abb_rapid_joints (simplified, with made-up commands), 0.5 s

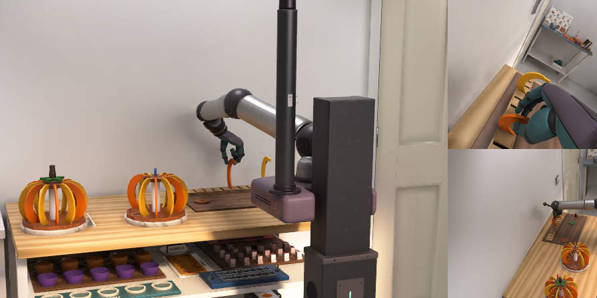R joints -20 76 -41 32 1 73 103, 779 -7 129, 19 0 -98, -2 -100 0, 14, tips 15 32 125, 23 61 126, 7 61 126, -10 41 66, -21 39 59. Torso joints 771. Base. Camera -1805 968 637, 93 -34 -17, -34 -94 0
MoveAbsJ [-19.6,75.7,-41.2,32.1,1.4,72.9,103.4], v10, fine, tool0;
g_MoveTo 13.7;
Set_thumb [14.9,32.2,124.5];
Set_index [23.5,60.9,125.6];
Set_middle [6.6,61.0,125.5];
Set_ring [-10.2,40.7,66.3];
Set_little [-21.2,39.2,59.4];
Set_torso [771.4];
Set_base [0.0,0.0,0.0];

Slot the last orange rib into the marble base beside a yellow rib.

MoveAbsJ [-19.6,75.8,-41.1,31.9,1.4,73.0,103.5], v10, fine, tool0;
g_MoveTo 0.0;
Set_thumb [15.0,40.2,124.6];
Set_index [23.6,52.4,125.8];
Set_middle [6.6,52.4,125.7];
Set_ring [-10.3,40.7,66.4];
Set_little [-21.5,39.1,59.4];
Set_base [-0.2,-0.1,0.0];
